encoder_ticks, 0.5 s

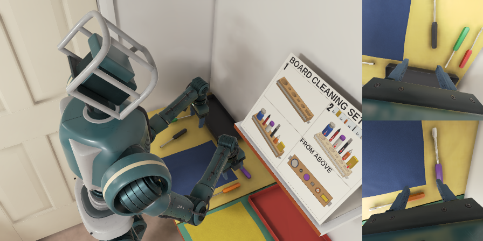R joints 30 -3 -39 73 9 -88 121, 499 -12 827, 23 2 -97, 97 12 23, 68. L joints 24 -6 11 91 -16 -113 -13, 470 274 885, 0 8 -100, -3 100 8, 70. Torso joints 490. Base. Camera -68 -767 2078, 28 64 -72, 91 -41 -1
2384,2011,1603,2883,2145,1050,3428,68,2320,1980,2176,3086,1871,767,1904,70,490,0,0,2048

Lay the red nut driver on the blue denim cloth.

2491,1974,1619,2684,2170,1157,3393,46,2304,2142,2275,2985,1935,873,1808,46,491,0,0,2048
